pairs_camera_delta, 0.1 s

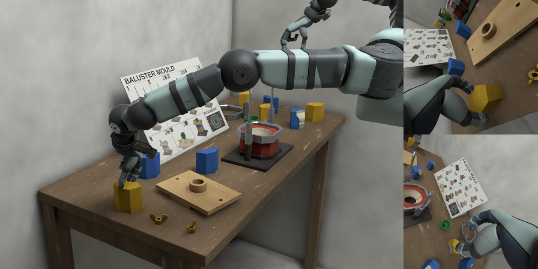R 325 -302 1550, -1 93 36, -98 -8 19, 38, tips 13 14 104, 20 64 105, 5 65 105, -8 34 55. L -191 119 1117, -29 93 22, -23 16 -96, 53, tips 13 -7 104, 19 -72 106, 6 -72 106, -8 -34 55. Base. Camera 598, 0 -93 -36

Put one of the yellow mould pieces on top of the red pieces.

R: position x=+0 y=+0 z=+0 grip=+1 thumb thumb_x=-1 thumb_y=+0 thumb_z=+0 ring ring_x=+0 ring_y=+0 ring_z=+0 | L: position x=+0 y=+15 z=+6 rotation rx=+0.0 ry=-0.1 rz=+0.1 grip=-8 thumb thumb_x=+0 thumb_y=-9 thumb_z=+0 index index_x=+0 index_y=+3 index_z=+0 middle middle_x=+0 middle_y=+4 middle_z=-1 ring ring_x=+0 ring_y=+0 ring_z=-1 | base forward=+0 left=+0 turn_left=+0.0
